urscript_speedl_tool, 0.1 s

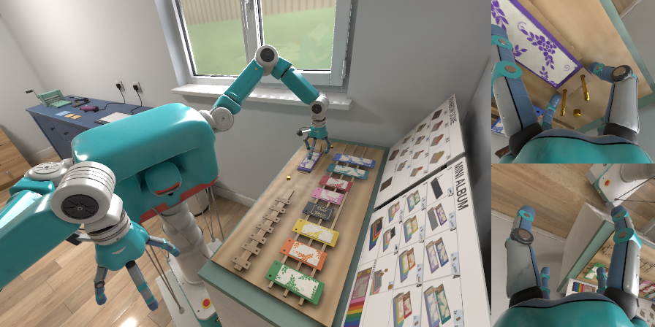R -258 403 254, -1 100 0, 80 1 60, 126, tips 0 -73 123, 72 0 123, 0 72 123, -72 0 123. L 261 587 930, 0 100 1, -84 0 55, 66, tips 0 40 123, 96 0 109, 0 -40 123, -92 0 112. Base. Camera 611, -7 56 83, 99 13 0

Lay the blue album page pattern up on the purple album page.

speedl(in_tool([0.000, 0.000, 0.000, 0.00, 0.00, 0.00]), a=5) # right
rq_move(0) # right
set_thumb([0.000, 0.000, 0.000]) # right
set_index([0.000, 0.000, 0.000]) # right
set_middle([0.000, 0.000, 0.000]) # right
set_ring([0.000, 0.000, 0.000]) # right
speedl(in_tool([0.000, 0.000, -0.050, 0.00, 0.00, 0.00]), a=5) # left
rq_move(64) # left
set_thumb([0.000, 0.080, 0.000]) # left
set_index([0.000, 0.000, 0.000]) # left
set_middle([0.000, -0.090, 0.000]) # left
set_ring([0.000, 0.000, 0.000]) # left
set_base([0.000, 0.000, 0.00])
